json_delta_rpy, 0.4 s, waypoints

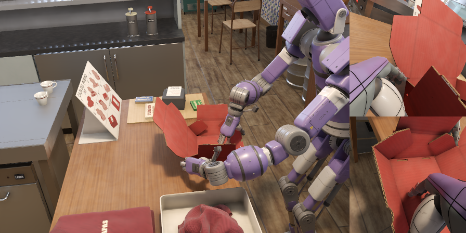R 394 -16 858, -27 -21 -94, 78 52 -34, 96, tips 15 -12 122, 21 106 124, 2 121 121, -13 107 121. L 576 120 885, -33 -80 -49, -94 33 9, 96, tips 13 11 123, 18 -104 125, 4 -106 125, -13 -107 122. Base. Camera 733 1216 1764, -5 -86 -52, -99 10 -6

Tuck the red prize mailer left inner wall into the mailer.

{"right": {"position": {"x": 2.6, "y": -13.9, "z": -9.7}, "rotation": {"roll": -1.8, "pitch": 4.8, "yaw": 15.9}, "thumb": {"thumb_x": -0.4, "thumb_y": 0.4, "thumb_z": 0.1}, "index": {"index_x": 0.1, "index_y": 0.7, "index_z": 0.1}, "middle": {"middle_x": 5.0, "middle_y": -6.5, "middle_z": 4.4}}, "left": {"position": {"x": -43.4, "y": -4.2, "z": 20.8}, "rotation": {"roll": 0.1, "pitch": 12.9, "yaw": 2.7}, "thumb": {"thumb_x": 4.1, "thumb_y": 0.5, "thumb_z": 0.0}, "index": {"index_x": 5.2, "index_y": -1.7, "index_z": -0.4}, "middle": {"middle_x": 0.0, "middle_y": -0.2, "middle_z": 0.0}, "ring": {"ring_x": 0.1, "ring_y": 0.0, "ring_z": 0.0}}, "base": {"forward": 0.1, "left": -0.2, "turn_left": 0.0}}
